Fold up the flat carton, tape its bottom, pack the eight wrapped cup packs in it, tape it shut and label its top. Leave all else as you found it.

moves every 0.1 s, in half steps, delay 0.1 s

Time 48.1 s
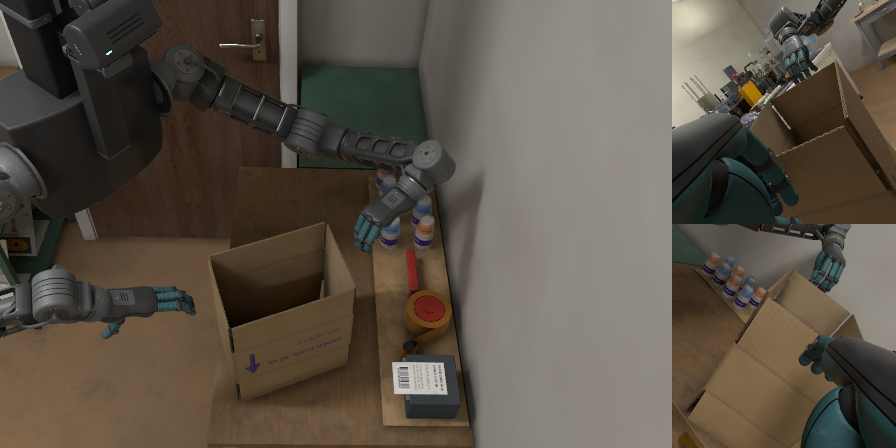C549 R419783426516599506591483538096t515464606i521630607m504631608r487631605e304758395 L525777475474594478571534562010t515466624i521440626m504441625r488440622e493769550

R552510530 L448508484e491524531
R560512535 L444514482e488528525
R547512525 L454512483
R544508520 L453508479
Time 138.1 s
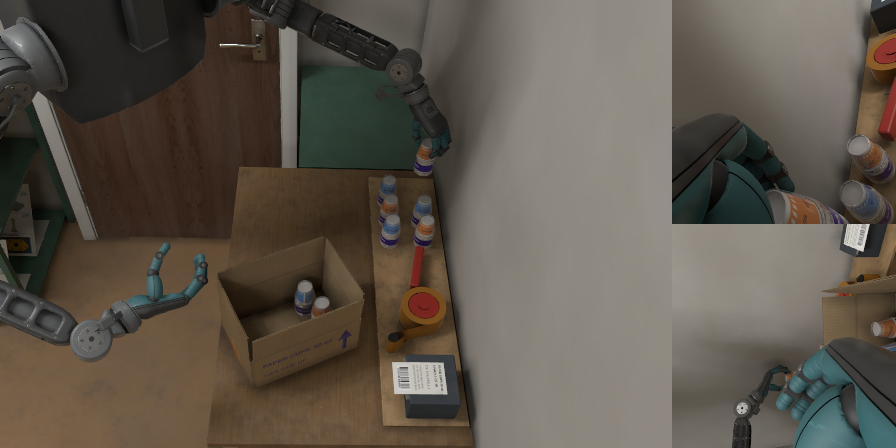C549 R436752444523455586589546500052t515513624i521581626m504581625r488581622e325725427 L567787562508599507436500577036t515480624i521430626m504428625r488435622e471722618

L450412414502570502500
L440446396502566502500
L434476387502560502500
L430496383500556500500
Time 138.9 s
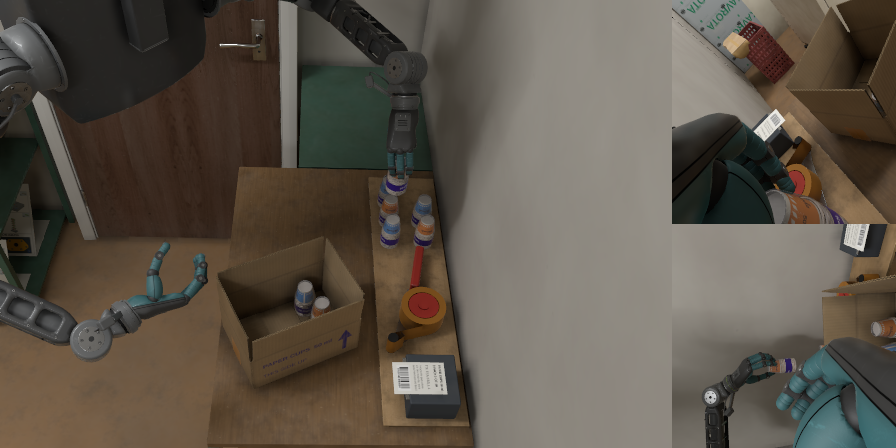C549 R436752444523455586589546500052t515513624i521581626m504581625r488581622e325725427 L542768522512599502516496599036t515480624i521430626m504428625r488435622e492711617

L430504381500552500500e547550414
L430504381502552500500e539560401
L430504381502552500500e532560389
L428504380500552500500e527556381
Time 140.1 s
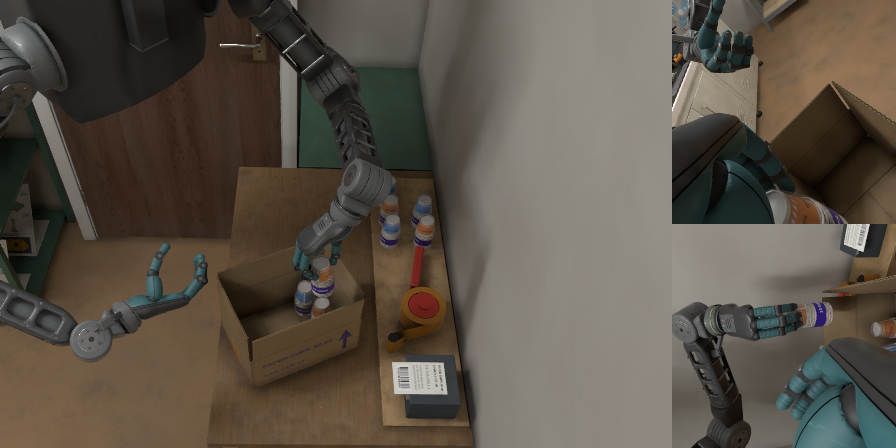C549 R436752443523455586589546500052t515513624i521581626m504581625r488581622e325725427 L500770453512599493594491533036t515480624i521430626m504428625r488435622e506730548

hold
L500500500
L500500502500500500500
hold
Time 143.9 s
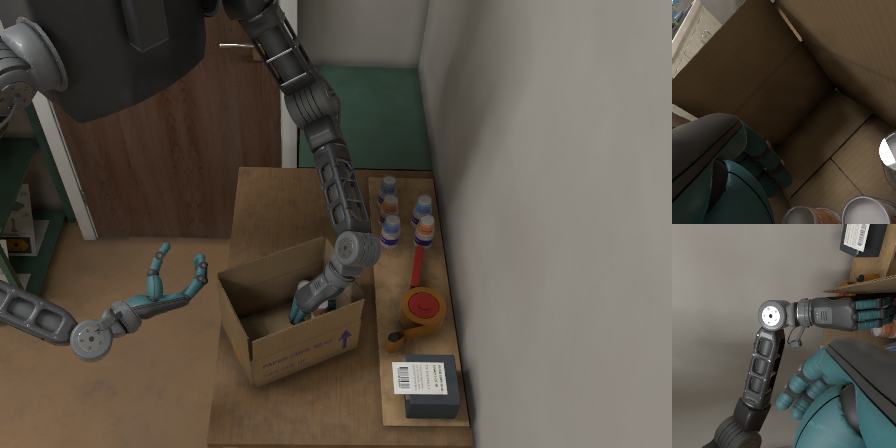C549 R436752444523455586589546500052t515513624i521581626m504581625r488581622e325725427 L500814452512599493594491532048t515485624i521421626m504421625r487422622e496737542

L512370532500488500500t500504500i500497500m500496500r500495500
L520384557502478502500
L529402581501468504500
L541440605499454506500r500499500
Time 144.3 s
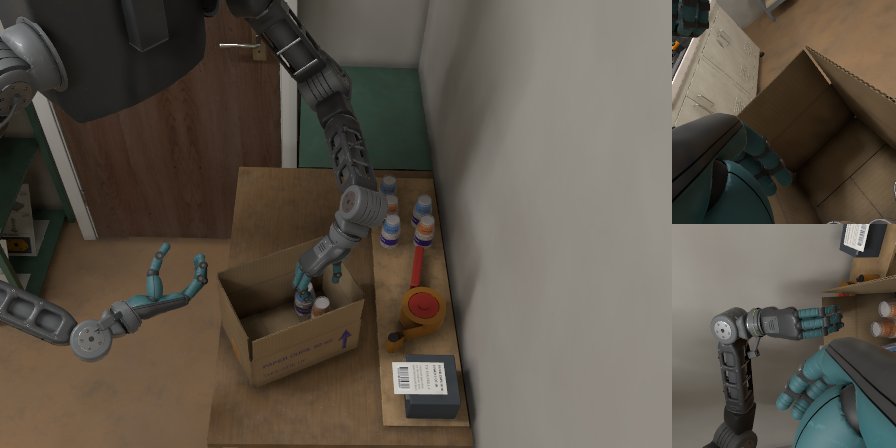C549 R436752444523455586589546500052t515513624i521581626m504581625r488581622e325725427 L502788458512599493591491540053t515487624i521419626m504418625r487418622e502734555

L549476622499442506500
L552498631499434508500
L554502629499432508500
L554504629499434508500
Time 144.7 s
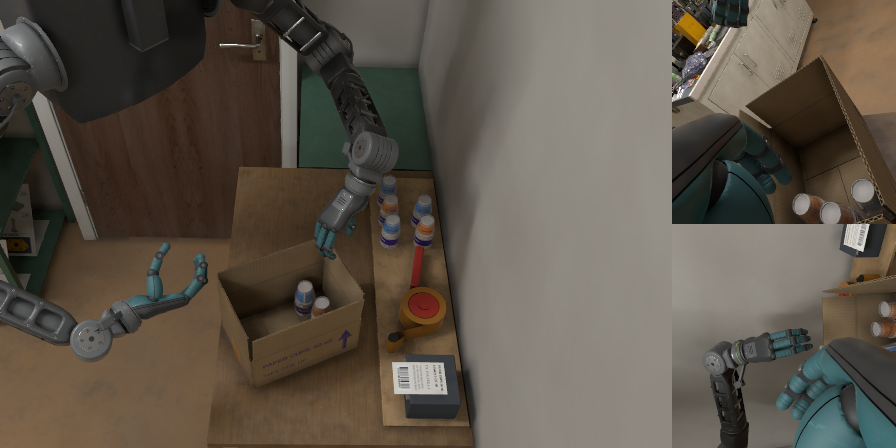C549 R436752444523455586589546500052t515513624i521581626m504581625r488581622e325725427 L511780481510599497571495571055t515488624i521418626m504417625r487417622e502729584

L554504627499436508500
L551504623499438508500
L548502616499440506500e468416594
L546504614499440506500e448438579
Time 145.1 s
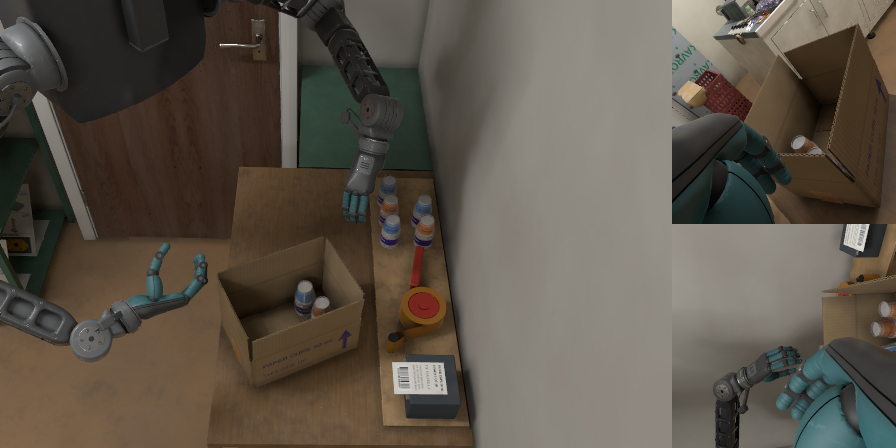C549 R436752444523455586589546500052t515513624i521581626m504581625r488581622e325725427 L523781507505600499532500595055t515488624i521418626m504417625r487417622e496715610

L547504618499440506500e426464566
L549506624499436508500e407486553
L552506631499434508500
L552518629501434506500
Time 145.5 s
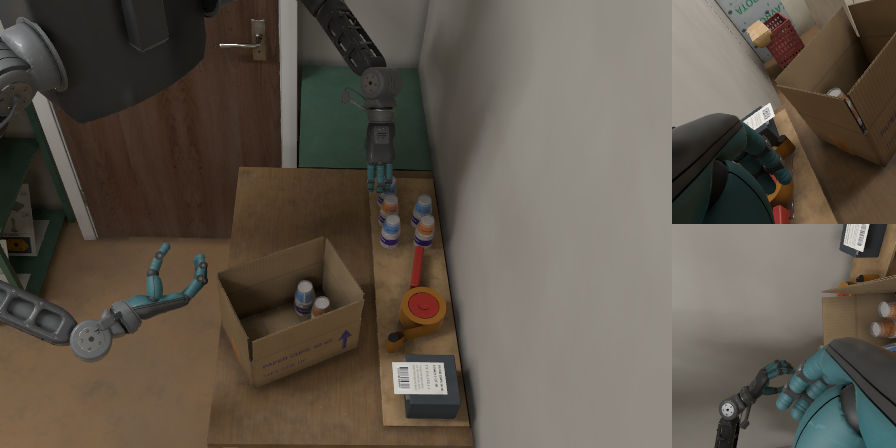C549 R436752444523455586589546500052t515513624i521581626m504581625r488581622e325725427 L532781530500600498489501599055t515488624i521418626m504417625r487417622e482706624

L549538624501434506500
L543568605499440504500
L532598584500448502500
L525618564500456500500
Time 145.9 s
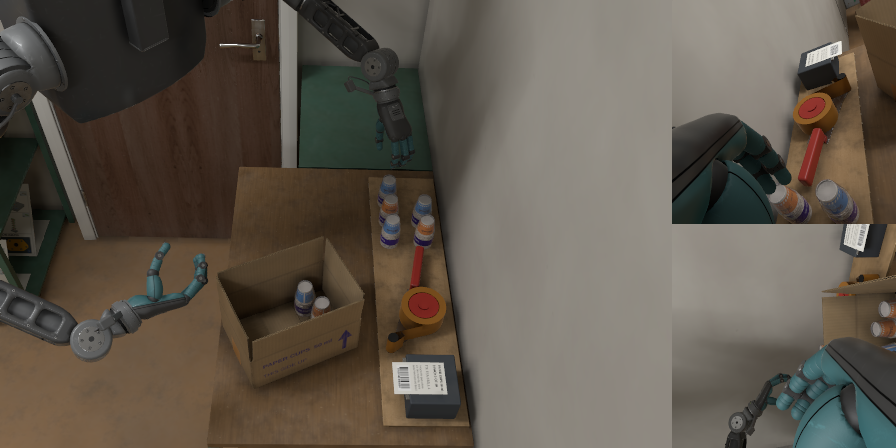C549 R436752444523455586589546500052t515513624i521581626m504581625r488581622e325725427 L543789555496600497446500584055t515488624i521418626m504417625r487417622e466709628

L521628554502460500500
L513600536502470500500
L504552513
hold
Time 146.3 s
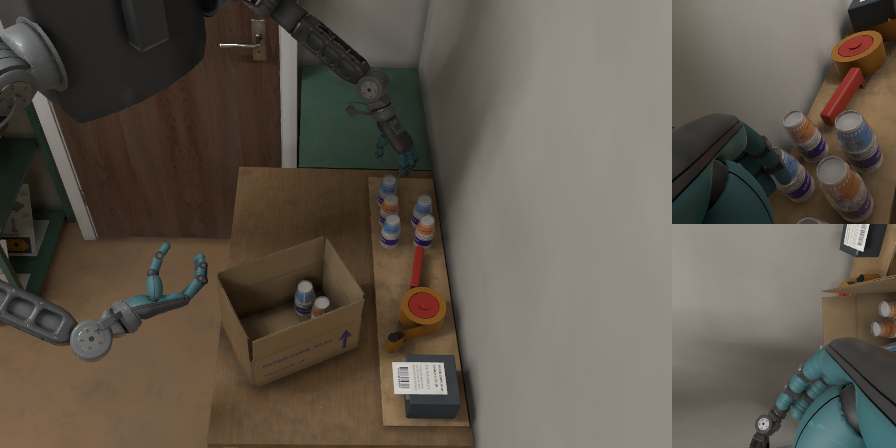C549 R436752444523455586589546500052t515513624i521581626m504581625r488581622e325725427 L547811566496600496425500566055t515488624i521418626m504417625r487417622e462720621

hold
hold
L500500500
L500506500
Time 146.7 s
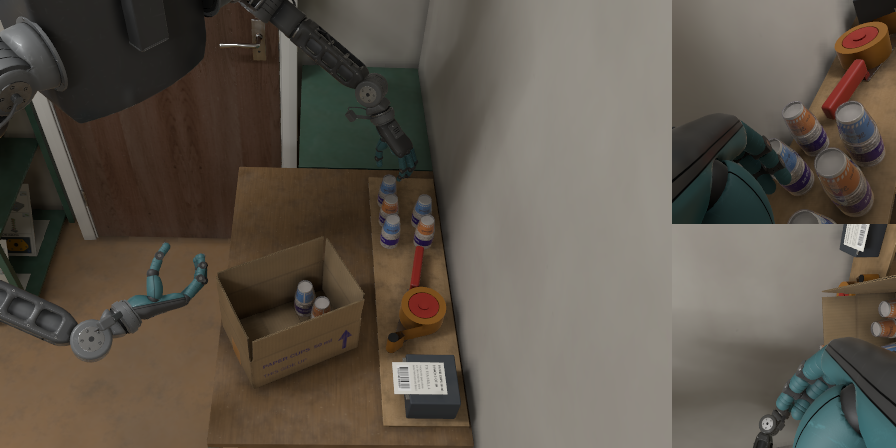C549 R436752444523455586589546500052t515513624i521581626m504581625r488581622e325725427 L547813566496600496424500565055t515488624i521418626m504417625r487417622e462721620

L500526500
L498548498
L498558498
L498554498t500493500i500507500m500507500r500507500
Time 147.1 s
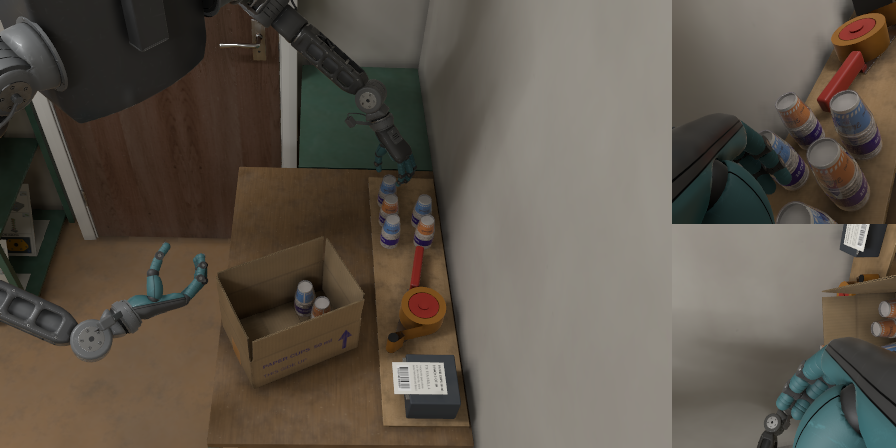C549 R436752444523455586589546500052t515513624i521581626m504581625r488581622e325725427 L547820566496600496424500565055t515488624i521418626m504417625r487417622e463723618

L500536500t500488500i500512500m500512500r500512500
L500518500t500488500i500512500m500512500r500512500
Lt500489500m500511500r500511500
Lt500501500i499502500m500501500
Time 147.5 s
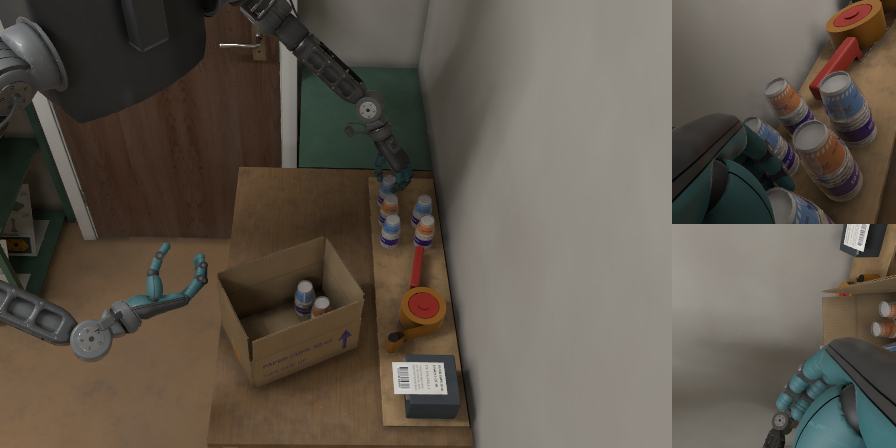C549 R436752444523455586589546500052t515513624i521581626m504581625r488581622e325725427 L547826565496600496424500565037t515480625i522429626m504427626r487429622e465726615

L498502500t501495499i499503499m500501499
Lt501490497i499506498m500502498
Lt501487497i500507498
L500494500t501489498m501504499
L500464500t501488498i500508499m501505499r500502500
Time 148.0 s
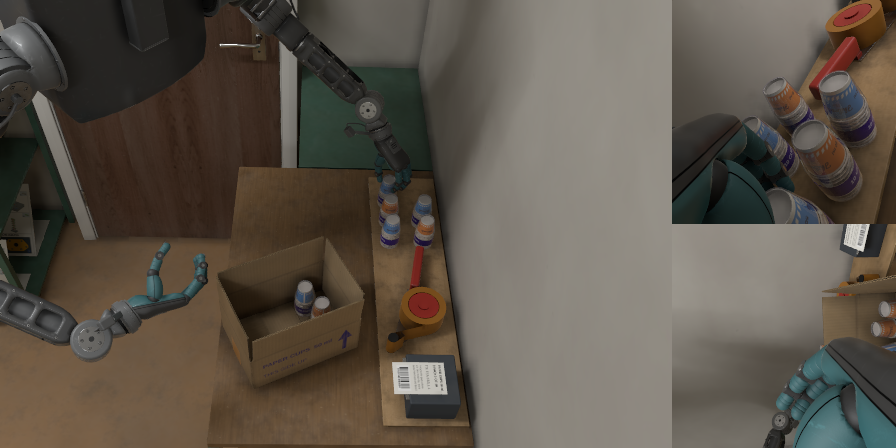C549 R436752444523455586589546500052t515513624i521581626m504581625r488581622e325725427 L547826565496600496424500565035t515479624i521430625m503427625r487434622e465726615

L500428500t500492499i500506499m501504499
L502392500
L499372496500502500500
L494364487500512500500t500490499
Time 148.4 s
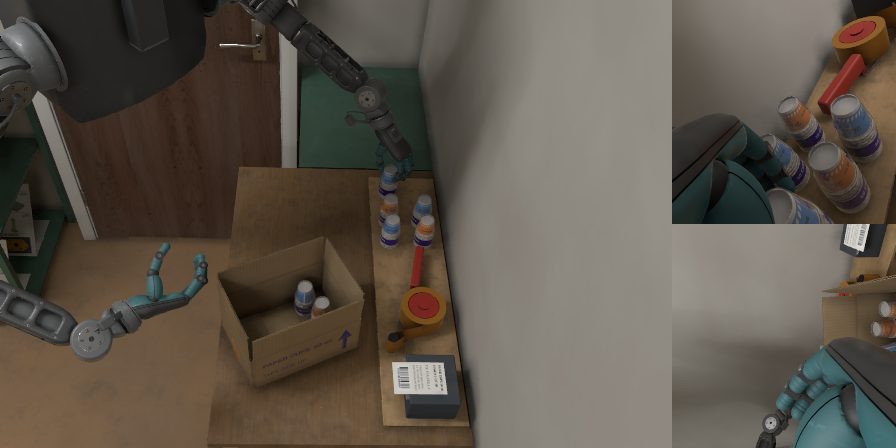C549 R436752444523455586589546500052t515513624i521581626m504581625r488581622e325725427 L547813566496600496424500565036t515480624i522430626m504427625r487436622e462721620

L487366478500524500500t501489498i499506499m500504499e492444539
L479368465502540502500t501488497i499507498e487474518
L467376451502552502500e483512493
L453394433502558502500t501488498m500505499e499516490
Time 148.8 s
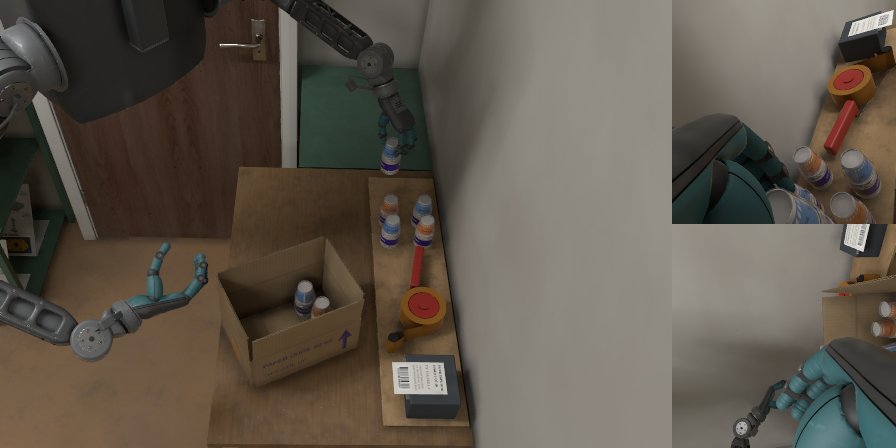C549 R436752444523455586589546500052t515513624i521581626m504581625r488581622e325725427 L545786562496600498435499576035t515479624i521430626m504427625r487436622e459711628

L442418415502560502500i500507499e529498498
L432450399504560503500
L425478388504556503500
L420498383502552500500
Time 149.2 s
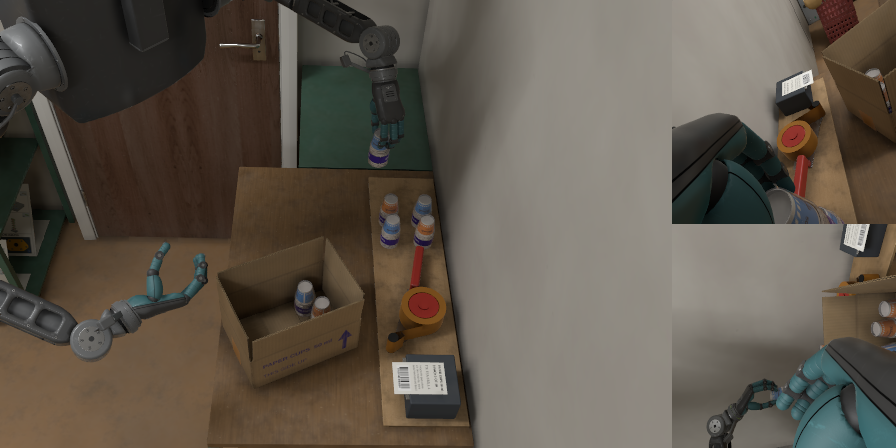C549 R436752444523455586589546500052t515513624i521581626m504581625r488581622e325725427 L533768546495600502470497595035t515479624i521430626m504428625r487436622e463711627

L420502383502550500500
L420504383502548500500
L422502386502548500500
L425504390502546500500e581536433
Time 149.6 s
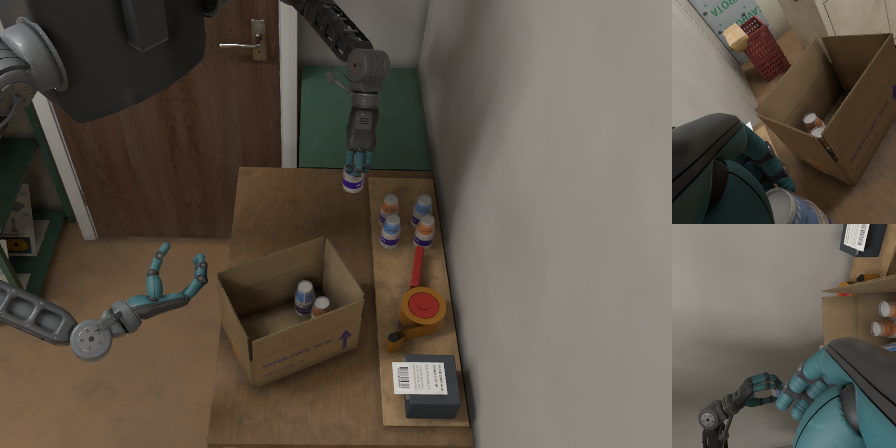C549 R436752444523455586589546500052t515513624i521581626m504581625r488581622e325725427 L517768523497600506506494600035t515479624i522430626m504428625r487436622e480710623

L426504394502544500500e555566413
L423504388502546502500e540584395
L422504386502548502500e534584380
L422502384502548500500e526578366
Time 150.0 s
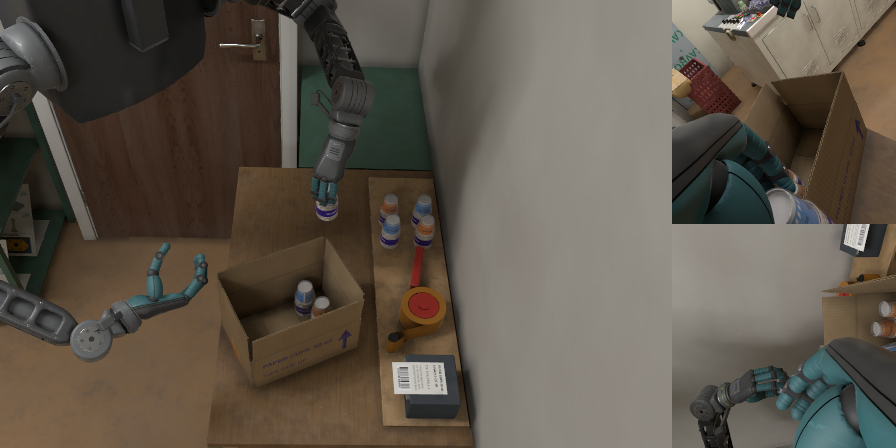C549 R436752444523455586589546500052t515513624i521581626m504581625r488581622e325725427 L501769502500600509538492592035t515479624i522430626m504428625r487436622e493721606

L420504385502548500500e518568359
L420502385502548500500e511554352
L423502390502546500500
L446500425502532500500
